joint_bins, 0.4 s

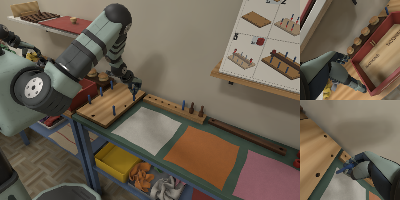R joints 128 13 28 113 36 19 8, 527 -158 117, 1 1 -100, 99 -15 1, 0, tips 12 33 104, 23 47 106, 5 42 104, -8 36 47. L joints 147 9 -66 131 -57 1 -45, 361 423 208, 0 0 -100, -100 0 0, 81, tips 13 10 103, 18 -89 104, 3 -89 105, -11 -90 102. Torso joints 722. Base. Camera -165 -699 694, 69 44 -58, 55 -84 2

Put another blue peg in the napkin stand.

130 118 136 143 124 138 124 0 129 128 127 128 128 128 128 129 128 128 128 128 128 128 128 128 128 128 128 255 128 128 128 128 128 128 128 128 128 128 128 128 128 128 128 128
